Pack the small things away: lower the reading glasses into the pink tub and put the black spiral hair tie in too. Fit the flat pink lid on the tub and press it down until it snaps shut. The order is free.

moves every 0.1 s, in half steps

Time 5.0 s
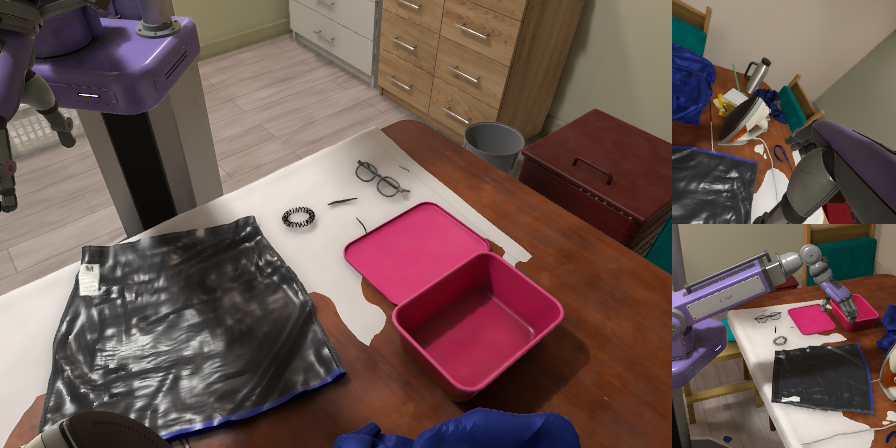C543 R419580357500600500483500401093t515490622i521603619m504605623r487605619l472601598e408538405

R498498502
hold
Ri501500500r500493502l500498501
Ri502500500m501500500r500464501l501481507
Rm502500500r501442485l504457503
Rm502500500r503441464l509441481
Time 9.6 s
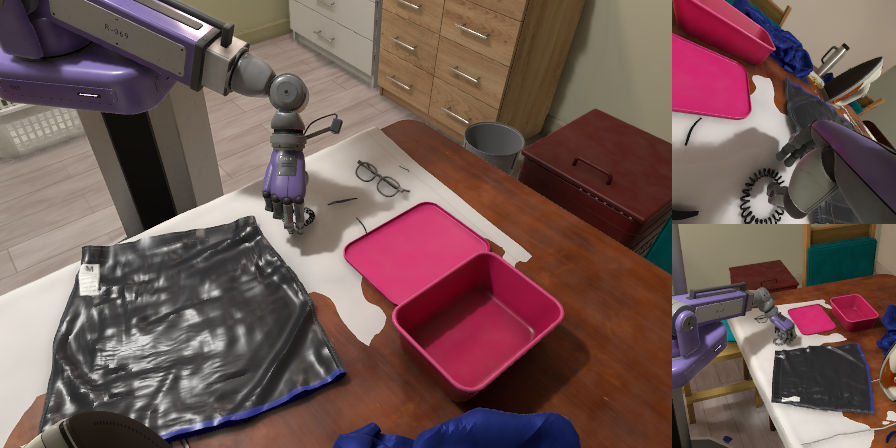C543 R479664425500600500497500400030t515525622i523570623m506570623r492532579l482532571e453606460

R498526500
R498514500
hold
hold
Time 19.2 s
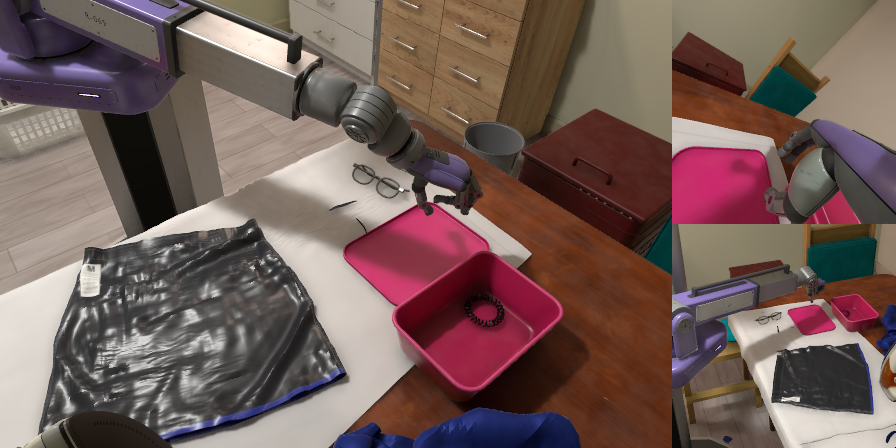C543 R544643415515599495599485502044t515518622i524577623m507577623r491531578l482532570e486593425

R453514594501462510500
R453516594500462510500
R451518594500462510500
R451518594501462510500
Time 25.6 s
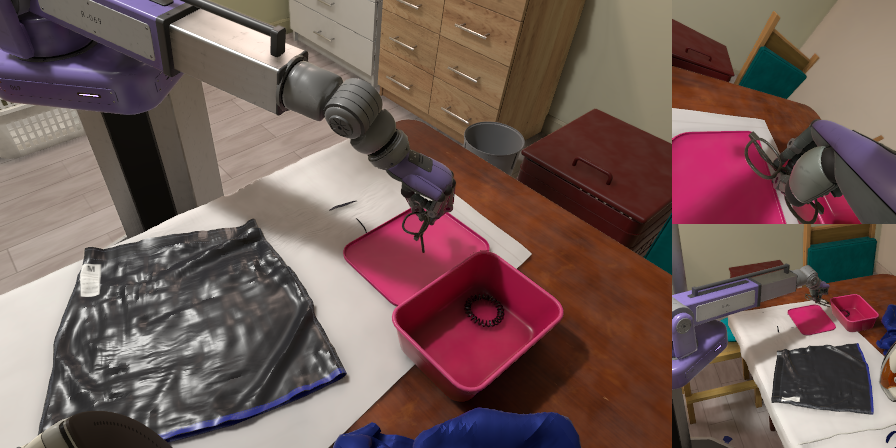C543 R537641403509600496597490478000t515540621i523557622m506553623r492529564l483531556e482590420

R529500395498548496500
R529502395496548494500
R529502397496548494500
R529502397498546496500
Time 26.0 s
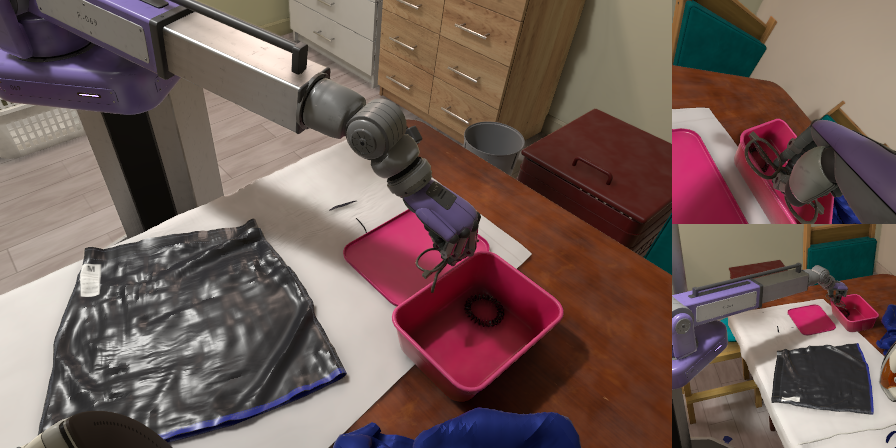C543 R543641381510599492584487447000t515540621i523557622m506553623r492529564l483531556e491592410

R531502397498546496500
R531502395498548496500
R524502417496538496500
R510500458
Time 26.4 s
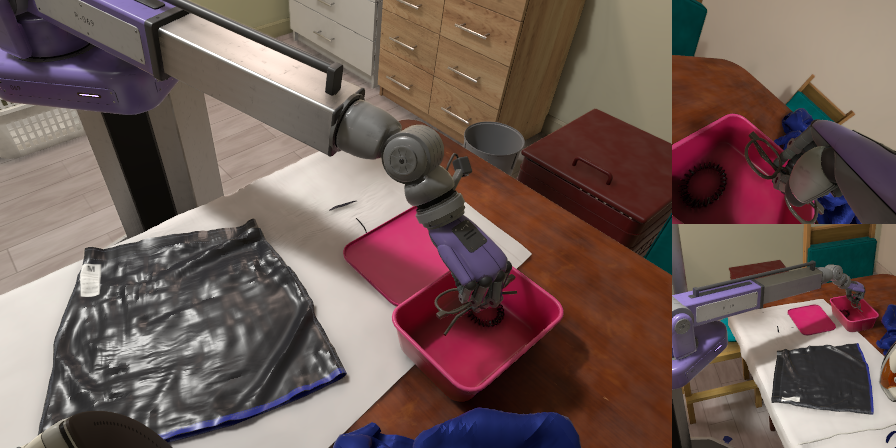C543 R549642361510599489563485424000t515540621i523557622m506553623r492529564l483531556e502593399

R500498490498506500500
hold
hold
R500544500498498498500
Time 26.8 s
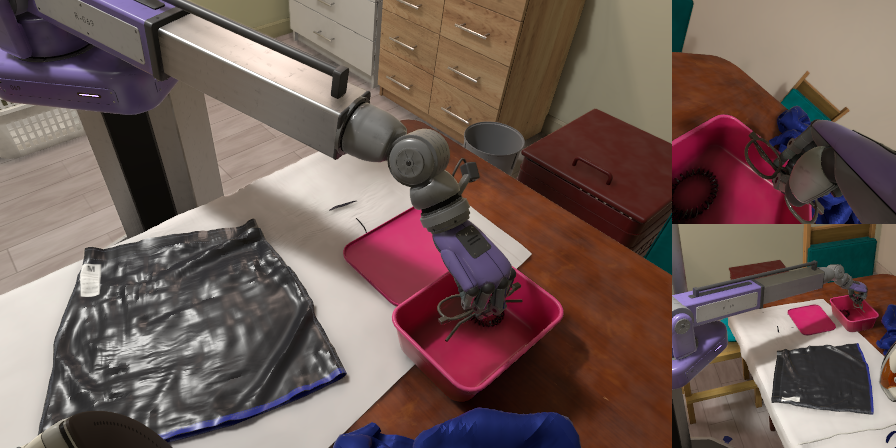C543 R549642360509599488561485422000t515540621i523557622m506553623r492529564l483531556e503593399

R502586498496498498500
R500600498
R500580500
R498560502
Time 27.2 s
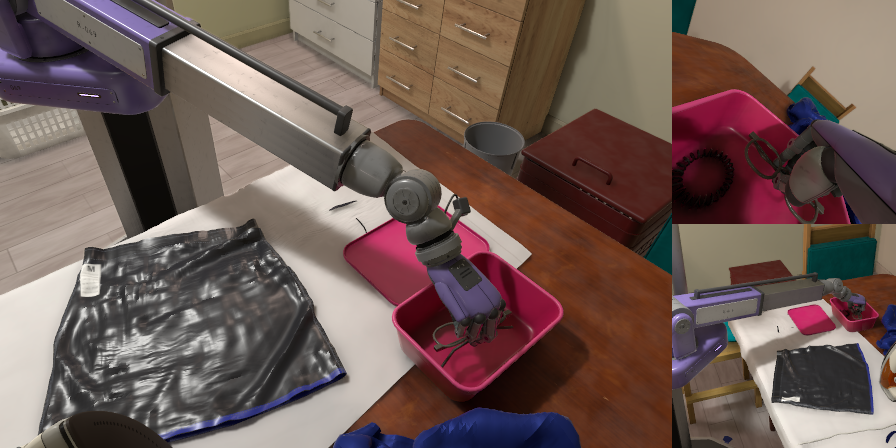C543 R550660359510599486561483423000t515540621i523557622m506553623r492529564l483531556e504609398

R498540502t499506498m499494498
R498520502t500502499i500499500m500498499r500500499
R498504500t500499500i500501500m500501500r500500501
Rr499500500
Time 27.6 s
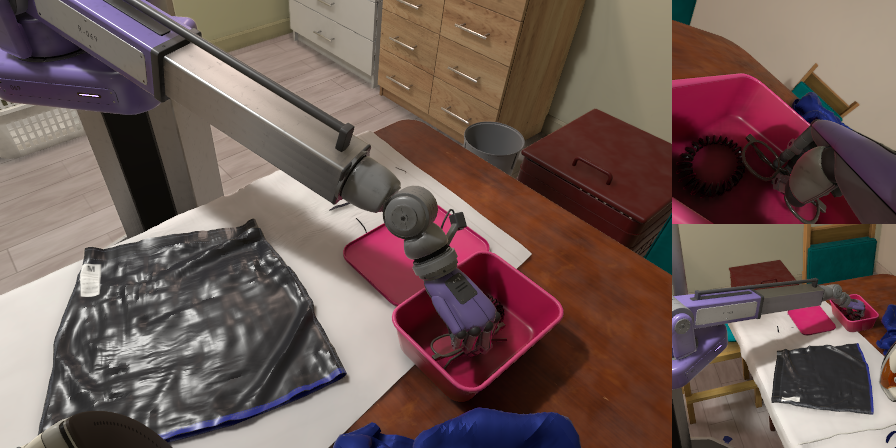C543 R550665359510599486561483423002t515539622i523558622m506554623r492529565l483531556e504614399

Ri500501500m500501500r500500499
Rt500499500i500502500m500501500r500500499
Rt500497499i500503500m500503499
Rt500491500i500508501m500509500r500500503l500500503
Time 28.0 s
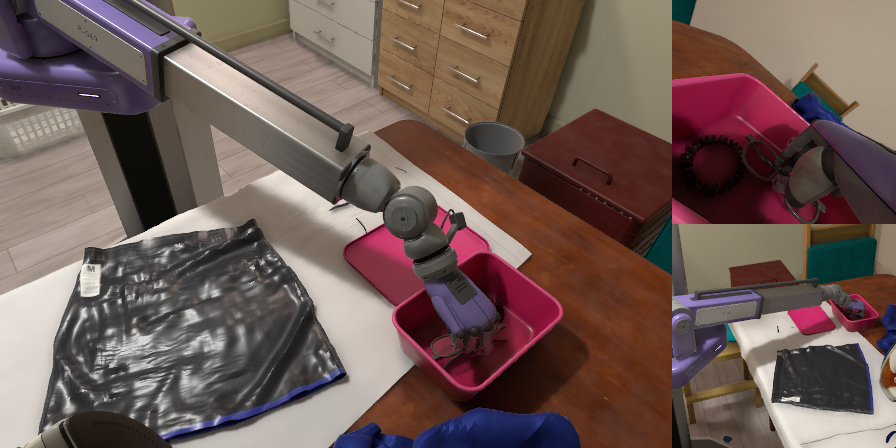C543 R550665359510599486561483423005t515537621i523560622m506556623r492529565l483531556e504614398

Rt500488500i501513501m500514500r500501507l500500508
Rt500490501i501512501r500501505l500500506
Rt499492501r500500503l500501509
Rt499493501i500502500m500502500r500501503
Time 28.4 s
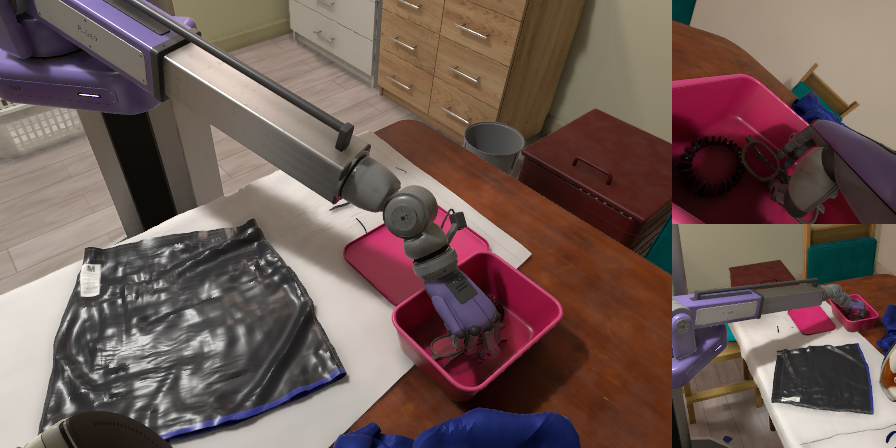C543 R550665359510599486561483423028t515528621i524573623m506569623r492529571l483531564e504614398

Rt499493501i500499500m500501500r499501503
Ri500498500r499501503l500502504
Rt500494501i500498500r499501503l500501502
Ri500498500l500501502
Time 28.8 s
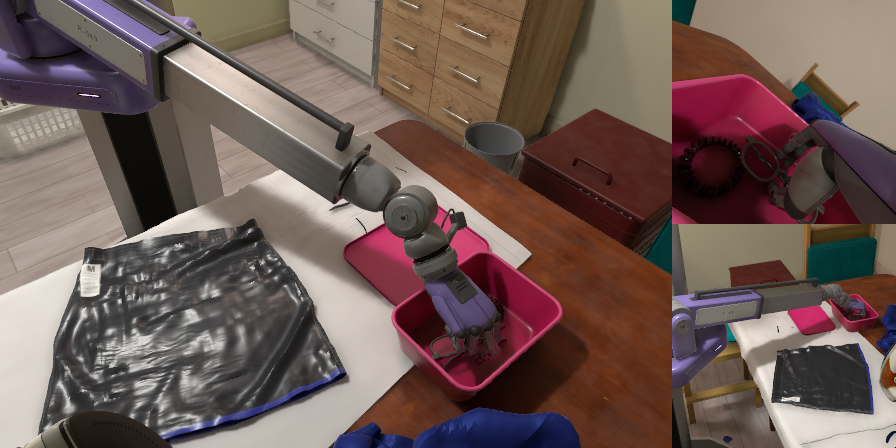C543 R550665359510599486561483423031t515525621i524572623m506570623r491531577l482532569e504614398

Ri500498500r500500501
hold
R498494500t499495502l501500501
R498458500
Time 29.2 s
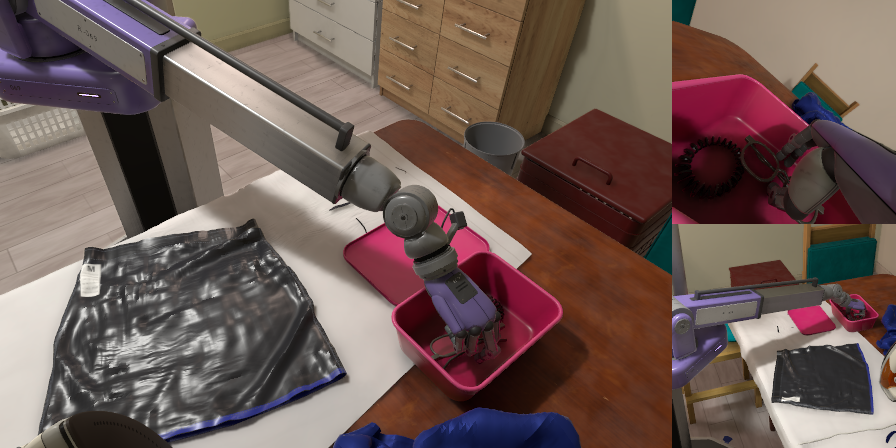C543 R550665359510599486561483423032t515524622i524570623m506570623r491531578l481532570e504614398

R498414500
R498392504t500503500
R493398512t501506499i500498500m500498500
R482428537498500498500t501509499i500495500m500495500
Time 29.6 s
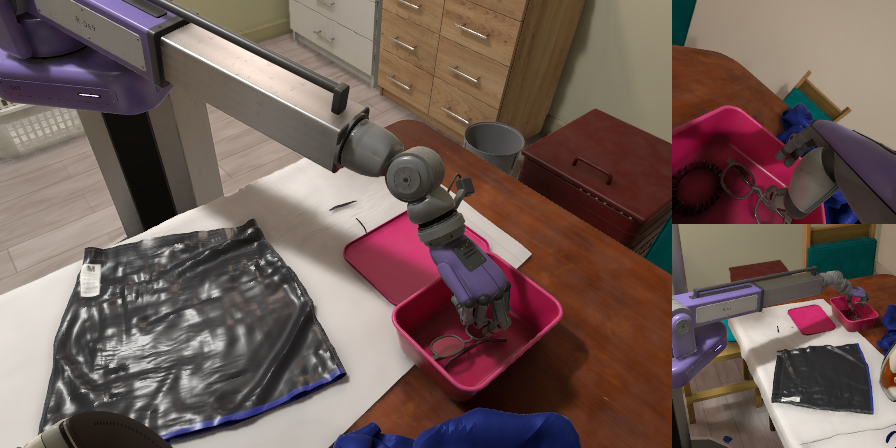C543 R549646360510599486561483423032t515523623i524570623m506570623r491531578l482532570e503597399

R471462567494500498500t500508499i500495500m500495500
R461486590492500500500i500495500m500495500
R457498600492500502500t500505500i500495500m500495500
R455502602492500500500t500501500i500499500m500499500
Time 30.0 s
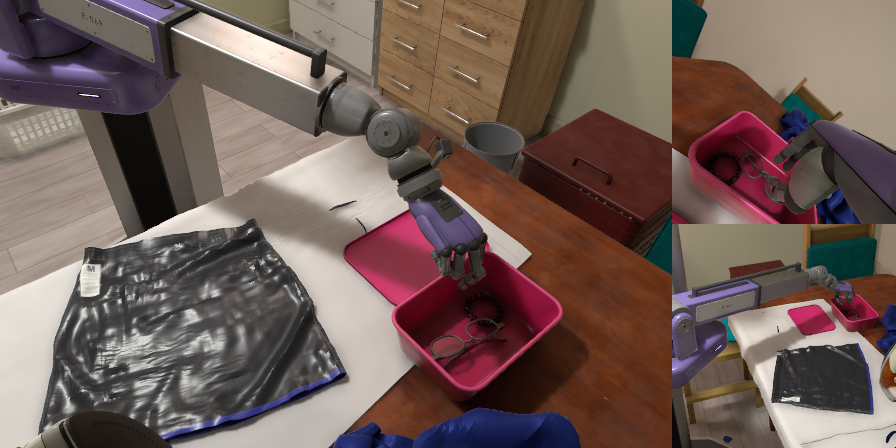C543 R543641377511598481561479424017t515531622i524563623m506563623r491531578l482532570e495594417

R455506602492500500500t501506498i499497499m500497498r500500498l501500499
R457512602494500500500t500502500i500499500m500499500r500500499l500501501
R457520598494500502500t500504499i500497500m500497500l500501500
R457528596492500500500t500506498i500496499m500496499r500499497l501500498
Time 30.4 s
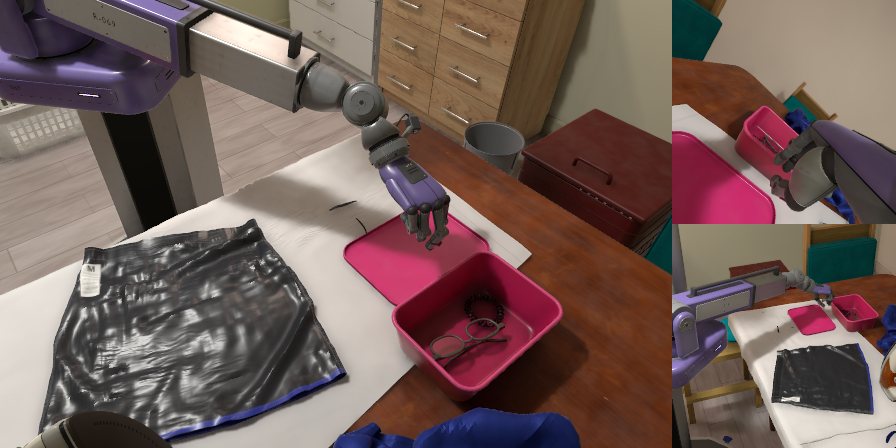C543 R534644397511596476561474425011t515535621i524561623m506561623r491531578l481532570e485598437

R459536594492500500500t500499500i500501500m500501500r500500501l501500501
R459544592494498500500i500502500r500500501
R459546590494498502500m500502501
R462548588494500502500
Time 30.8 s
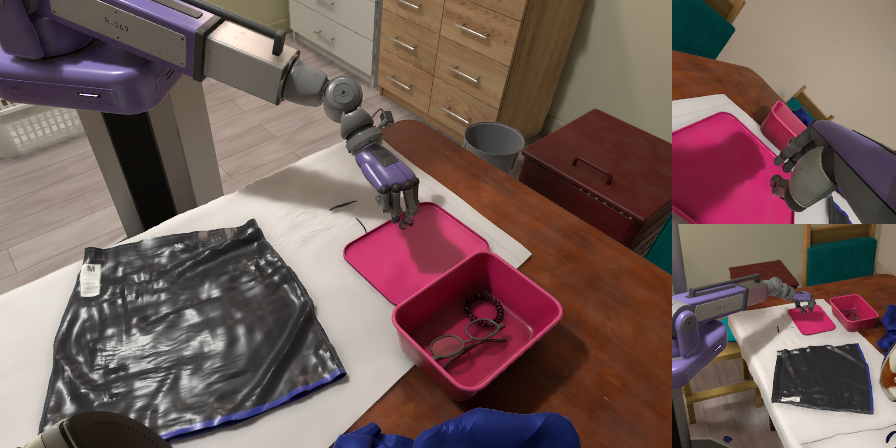C543 R525653417512595470562470427011t515535621i523561622m506561623r491531578l482532570e476606456

R464546582494500500500i500499500
R475530555i500498500
Ri500499500
R498500502i500501500
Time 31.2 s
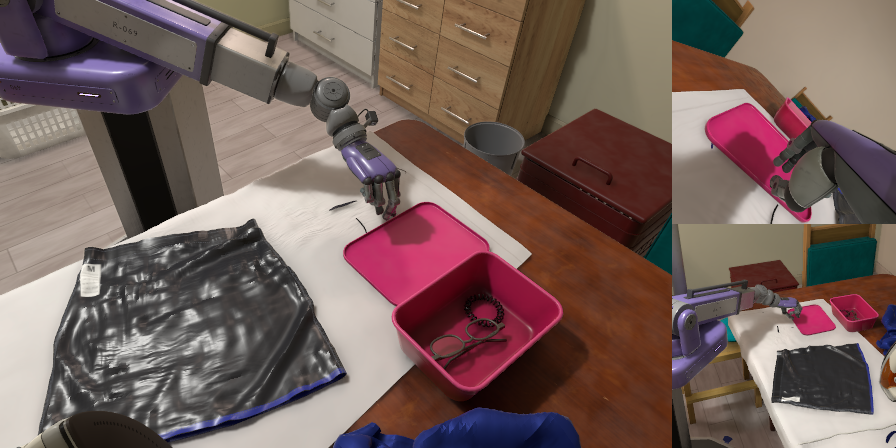C543 R520659428512594467561467428011t515534621i523560622m506561623r491531578l482532570e471612467

hold
hold
hold
R498498498i500499500
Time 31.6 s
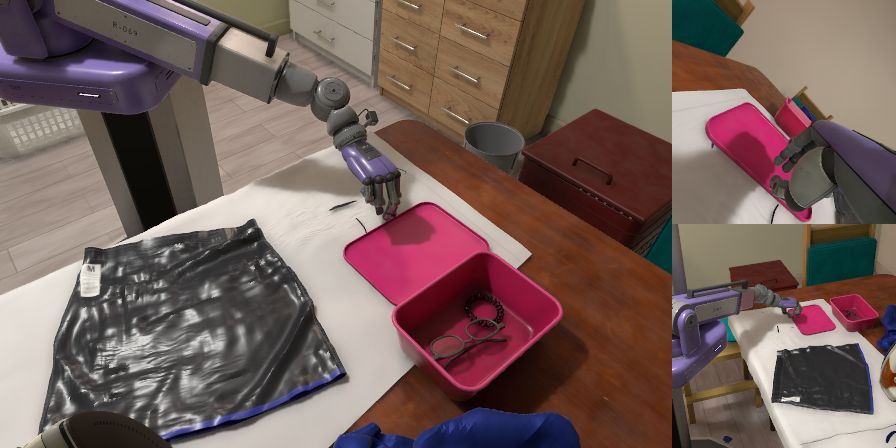C543 R520659428512594468562468428012t515534621i523561622m506561623r491531578l482532570e471612467

hold
R498498498i500500501
hold
hold
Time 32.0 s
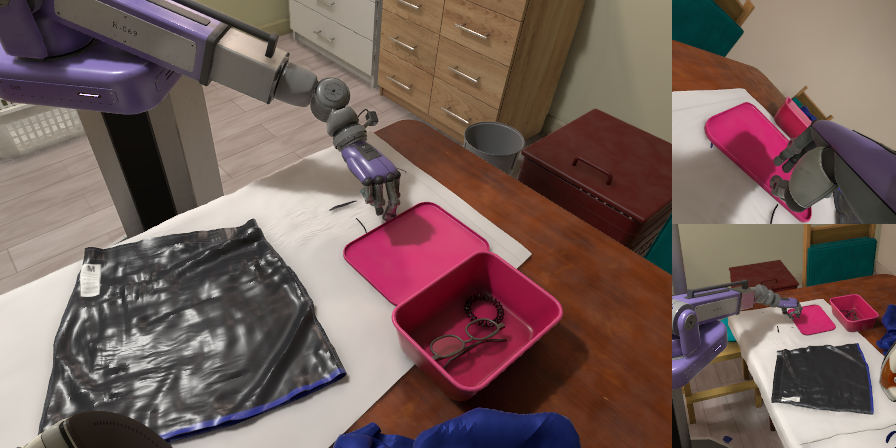C543 R520659428512594468562468428012t515534621i524561623m506561623r491531578l482532570e471612466

hold
R498516498
R498534498
R498536498
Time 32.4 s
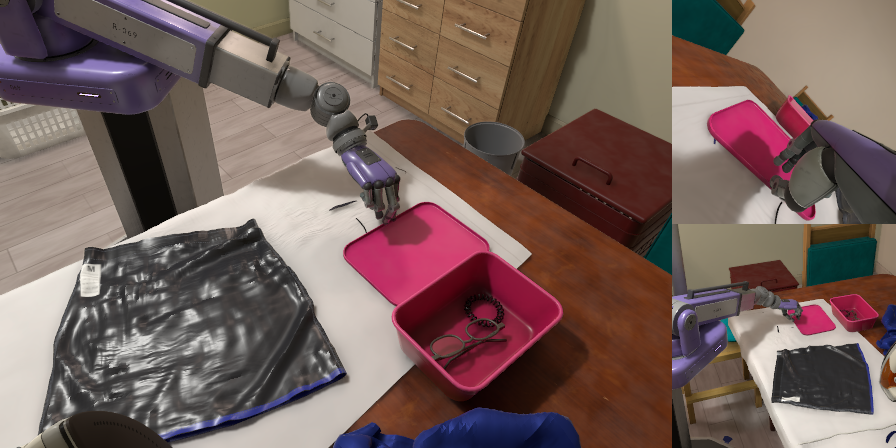C543 R520663428512594468562468428012t515534621i524561623m506561623r491531578l482532570e471615466

R498526500
R498512500
hold
Rt500499501
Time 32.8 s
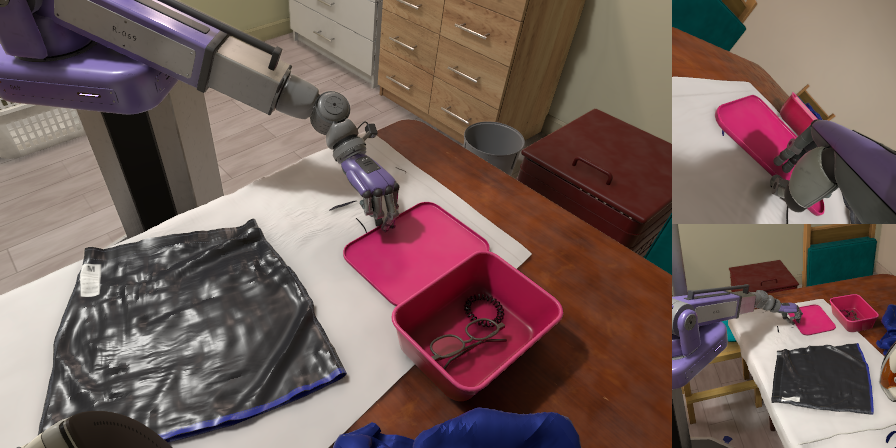C543 R520666428512594468562468428011t515535621i524561623m506561623r491531578l482532570e471618466

hold
hold
hold
Rt500500501i500498500m500498500
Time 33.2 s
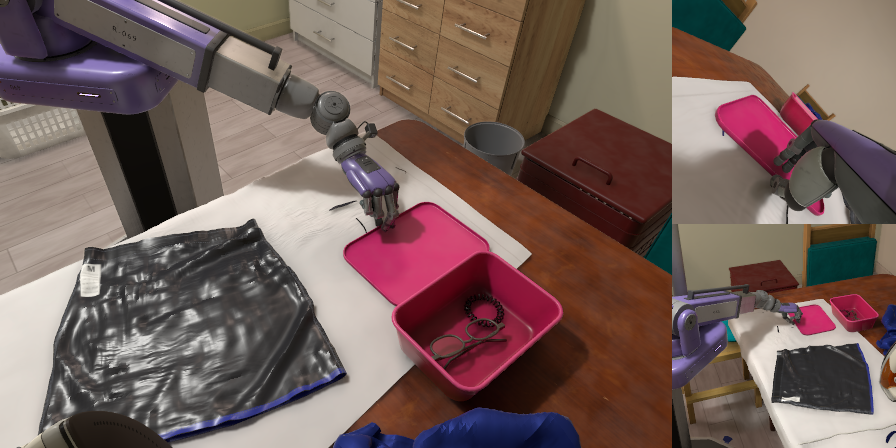C543 R520666428512594468562468428011t515535622i524561623m506561623r491531578l482532570e471618466

Rt500504500i500495499m500495500
Rm500495500
Rt500504500i500496499m500495500
R498500500t500504500i500496499m500495500
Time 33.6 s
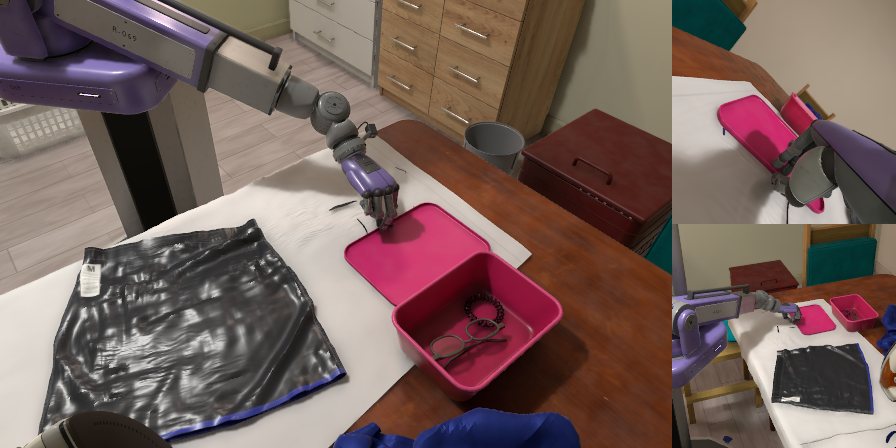C543 R520666428512594468562468428002t515539622i524556621m506555623r491531578l482532570e471618466

Rt500504500i500496499m500495500
Rt500500499i500499500m500499500
Rt501506498i499497499m500496498r500500498l500500499
Rt501507498m500495498r500499496l501499497
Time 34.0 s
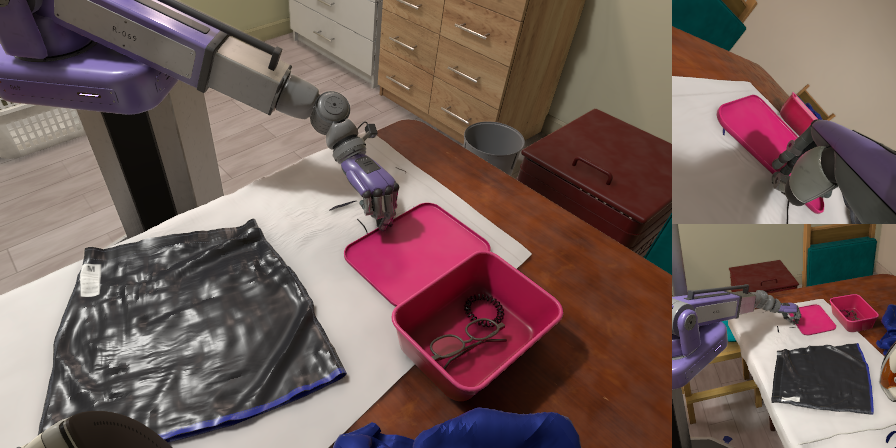C543 R520666428512594468562468428000t515540622i524554621m507554624r491531578l482532570e471618466

Rr500499496l502499496
Rr500499496l502499496
Rr500499496l501500497
Rr500499496l501500498
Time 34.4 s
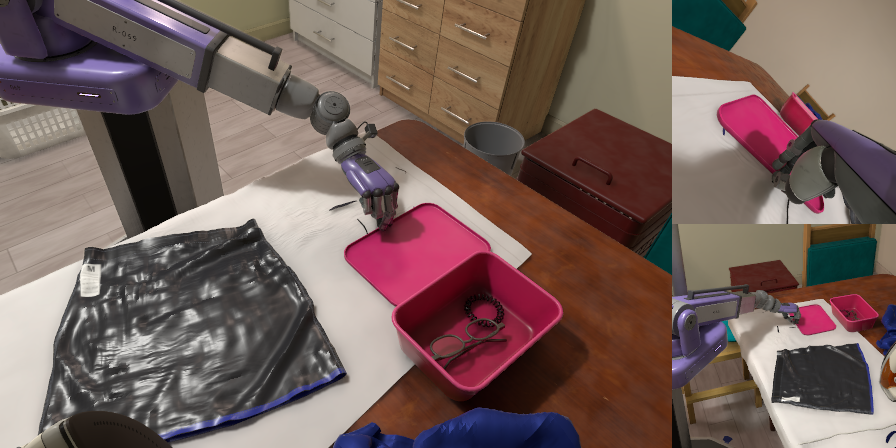C543 R520666428512594468562468428000t515540622i523554621m507554624r492530574l483531565e471618466

hold
R498494500502500502500r500500496l501500499
R498486502506500504500
R496474504510500508500
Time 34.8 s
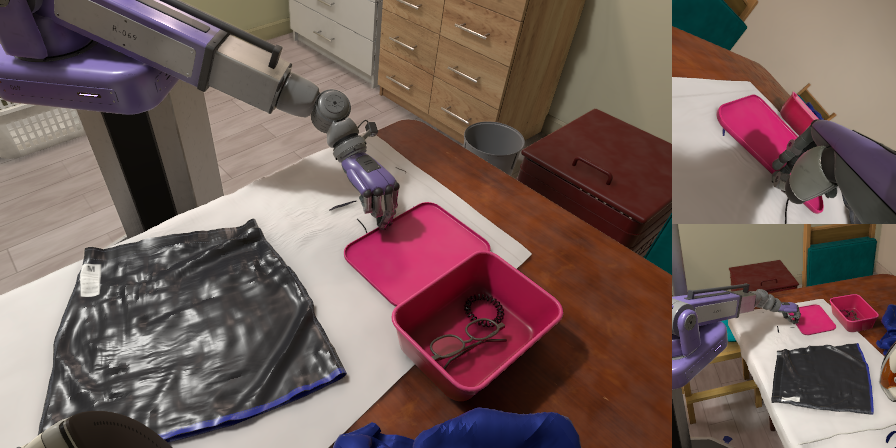C543 R520665428510595469562470428000t515540622i523554621m507553624r492530571l483531563e472617466

R494462504515500511500
R494452504519500515500
R496444504523500519500
R498442502525500519500
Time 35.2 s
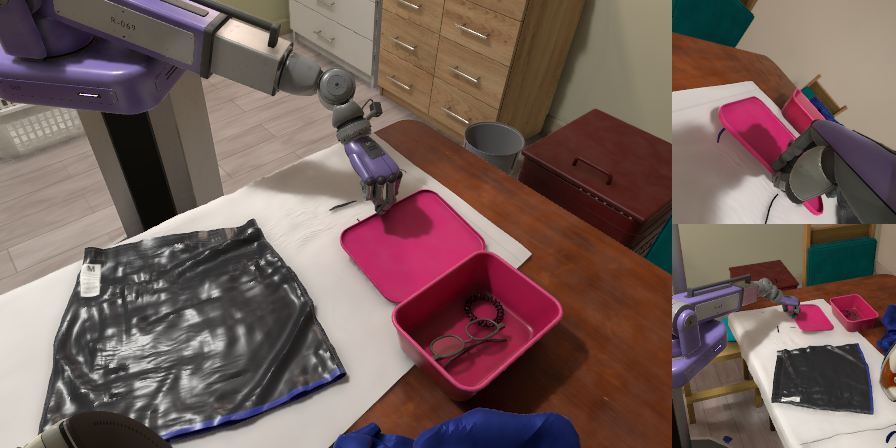C543 R519657430500598482564486425000t515541622i523554621m507553624r492530570l483531563e474604463

R498442500527500519500
R500446496527500521500
R504448494527500521500
R506450490525500521500
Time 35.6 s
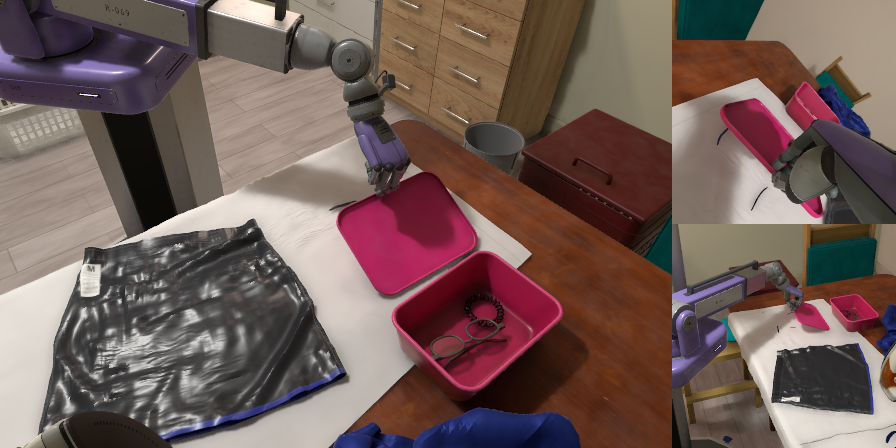C543 R519646430486599501565510424000t515541622i523554621m507553624r492530570l483531563e481589455

R507452488525500519500
R509454484527500519500
R513458483527500521500
R521464471527500523500
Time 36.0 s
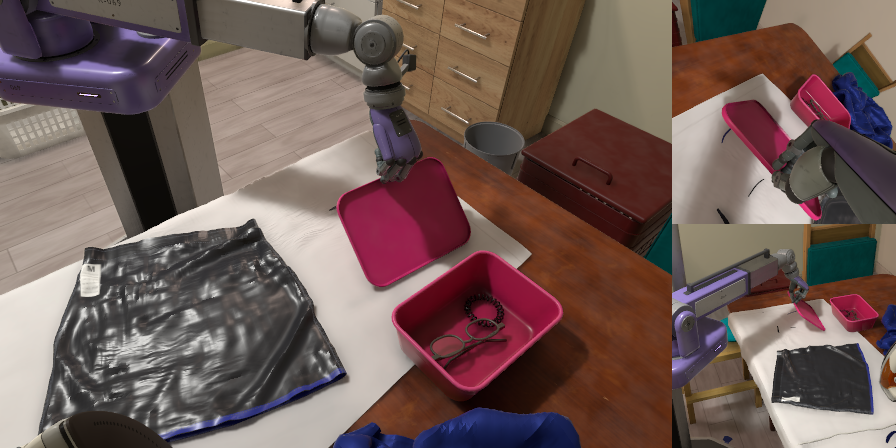C543 R520636428471594519561533428000t515541622i523554621m507552624r492530570l483531563e491578444

R528466463529500523500
R534472456531500524500
R536476452531500524500
R534484452529500523500
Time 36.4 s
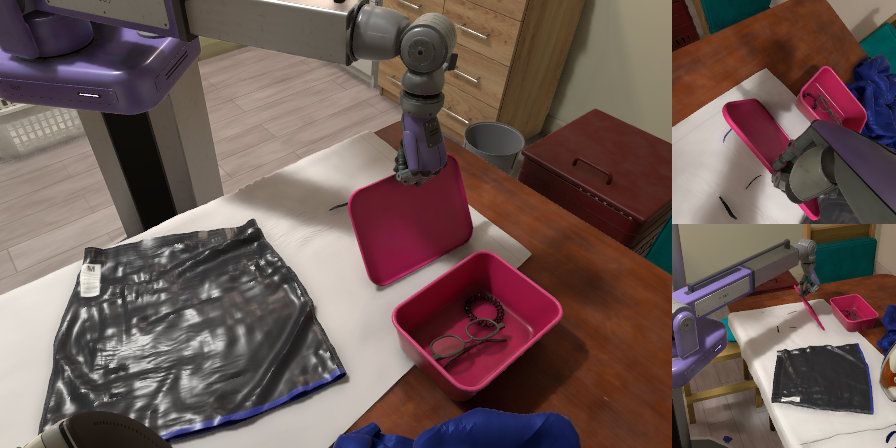C543 R527630420456582538554557438000t515540622i523554621m507552623r492530570l483531563e507573426

R532488456525500519500
R528488463512500509500m499498499r500500498
R522490467498500498500
R519490471488500491500
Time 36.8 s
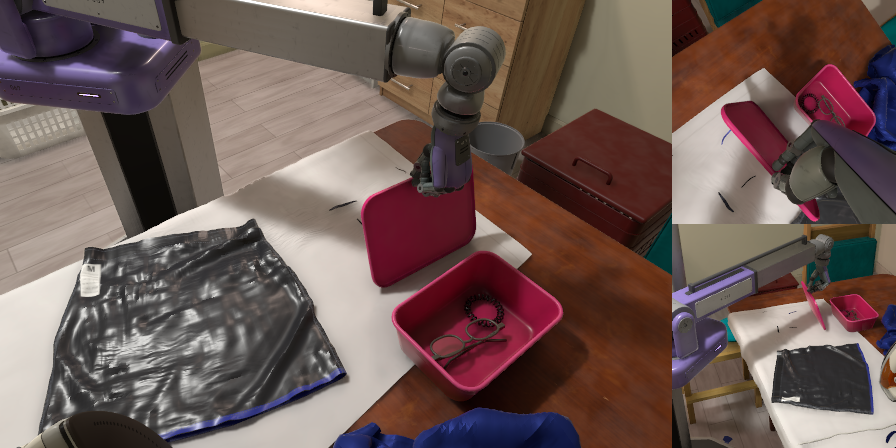C543 R533627412450574546549568445000t515539623i523553620m506551623r492530570l483531563e518571413

R521490471483500487500m500500499
R523492471481500485500m500498499
R521494471481500485500
R523498471481500485500
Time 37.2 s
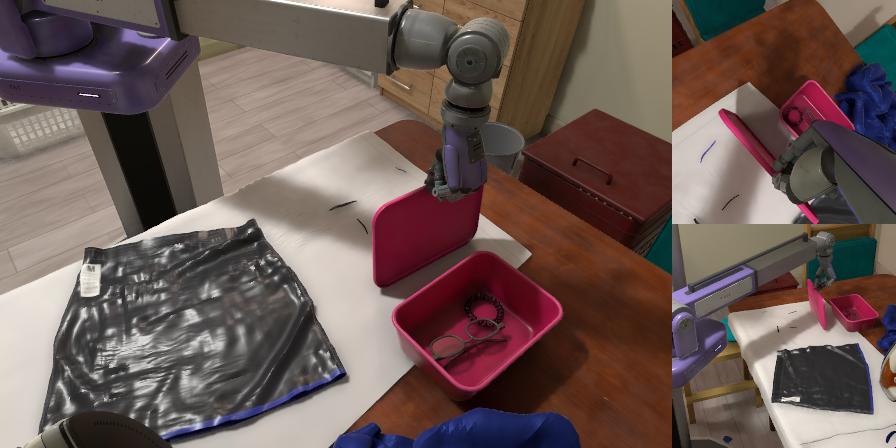C543 R538625405457582537554556438000t513540622i523552620m506550622r492530570l483531563e519568413

R523498471481500485500
R523500473483500485500
R521502475485500485500
R513504487489500489500
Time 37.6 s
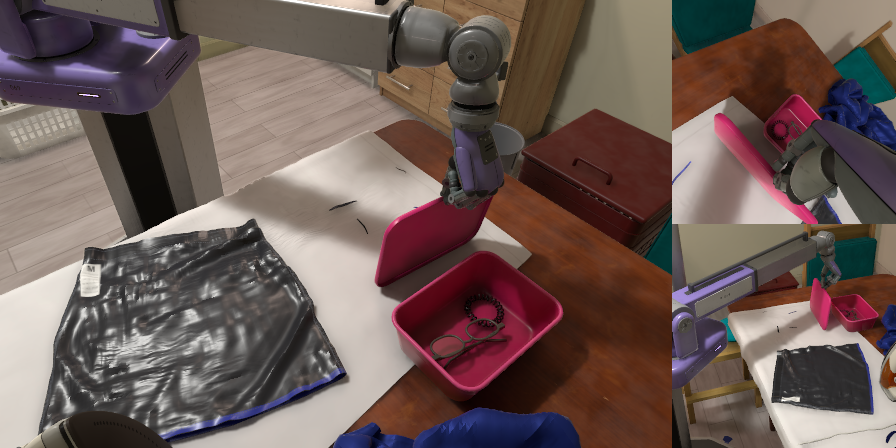C543 R543625399465589527559544432000t513540622i523552620m506551623r492530570l483531563e519568412

R502504496
hold
hold
R498504502500504496500t502504498i500501500m500500499r500500499
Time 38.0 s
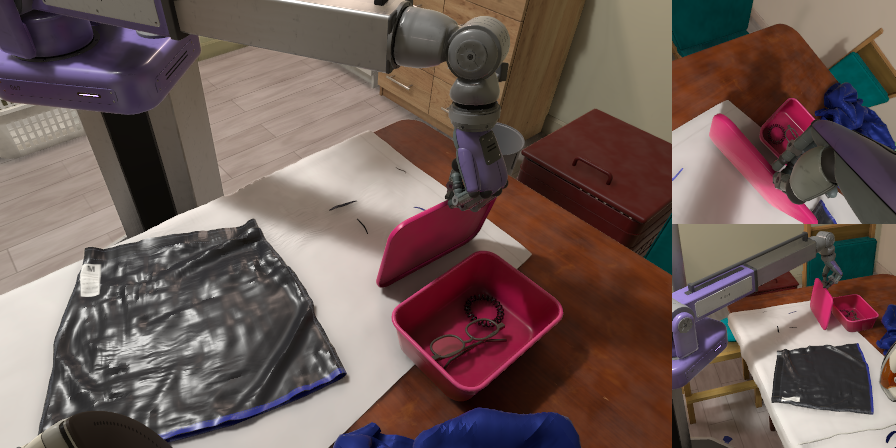C543 R544625398466591525560541431000t513540622i523552620m506551623r492530570l483531563e518568413

R500506498500508494500t502497499i501507501m500507500r499500502l500500502
R500508496502510494500t502489500i501513503m500514501r499502504l500500505
R500506496502510494500t502487500i500513502m500515500r499502505l499502507
R500504494500510494500t502489501m500510500r500501503
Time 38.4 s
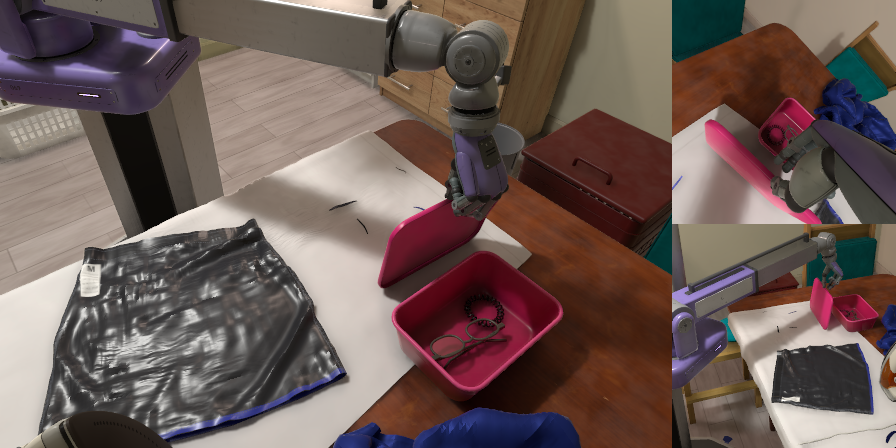C543 R545625397471591529557541428018t514531622i524565623m506564623r491531575l482531567e518568411

R498502494500510494500t501492500r500500502l500502504
R498502494502510494500t501495500r500500502
R500500494502508494500
R502500494500506496500t501500500
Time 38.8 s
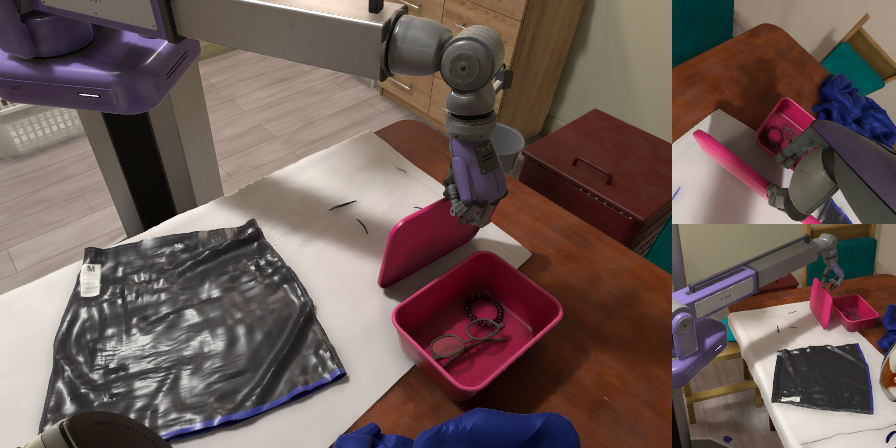C543 R545626395476592532553540425029t514523622i523567623m506568623r491532578l482532570e516569410

R502500494500502498500t502501500
R500496498t502502500
R498490502t502503500
R494490506t501503500
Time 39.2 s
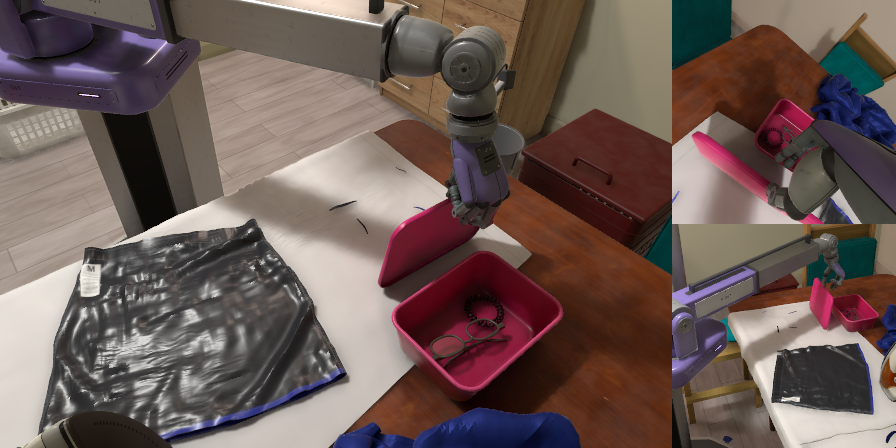C543 R546626395477592532553539425028t516525622i523567623m506568623r491532578l482533570e516569409

R492492510
R489498511498500498500t499501500
R489502513496502496500
R489510513492502494500
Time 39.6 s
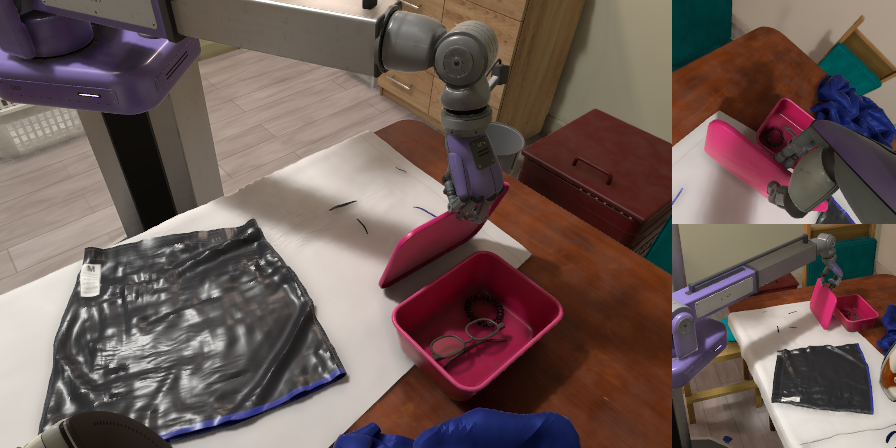C543 R544625397478593531553538424026t515526622i523567624m506568623r491532578l482533570e514569412

R491514512490502494500
R492516510488502493500
R494514508488502491500
R496508506
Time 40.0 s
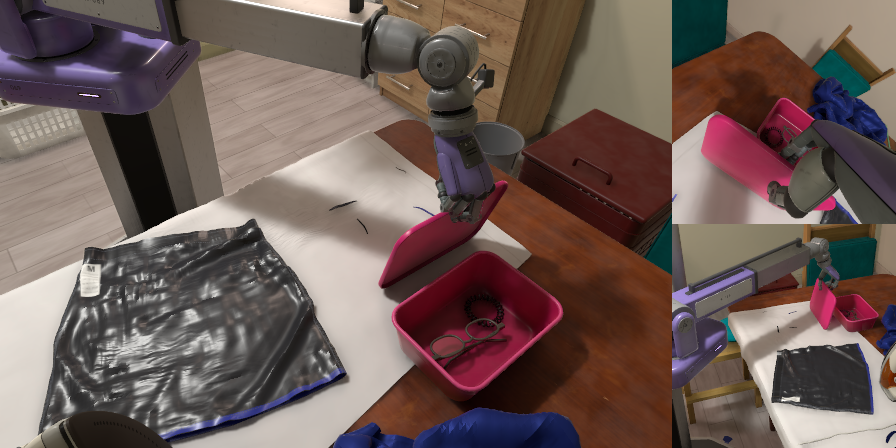C543 R543629399484596524554529421026t515527622i523567624m506568623r491532578l482533570e510572418

hold
hold
Rt500501500i500494499m500498500
Rt500504500i500491498m500495500
